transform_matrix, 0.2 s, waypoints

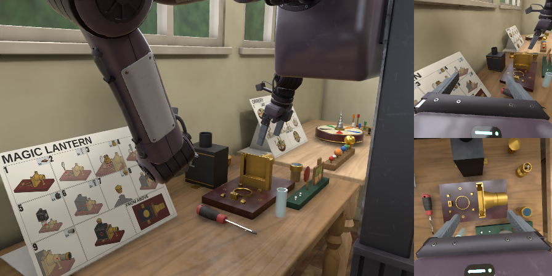R 312 -278 1012, 29 -7 -95, -1 -100 7, 110. L 369 149 1053, 59 -78 -19, -80 -54 -26, 110. Base. Camera -179 750 1292, 57 -78 -25, -81 -59 2
right matrix: 0.957 -0.007 0.289 0.312 0.014 -0.997 -0.072 -0.278 0.289 0.073 -0.955 1.012; gripper: 0.110
left matrix: -0.102 -0.800 0.592 0.369 -0.312 -0.539 -0.782 0.149 0.945 -0.264 -0.195 1.053; gripper: 0.110
base: 0.000 0.000 0.000

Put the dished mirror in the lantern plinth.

right matrix: 0.958 0.023 0.287 0.309 0.046 -0.996 -0.071 -0.280 0.284 0.082 -0.955 1.011
left matrix: -0.103 -0.799 0.592 0.369 -0.312 -0.539 -0.782 0.149 0.944 -0.265 -0.194 1.052
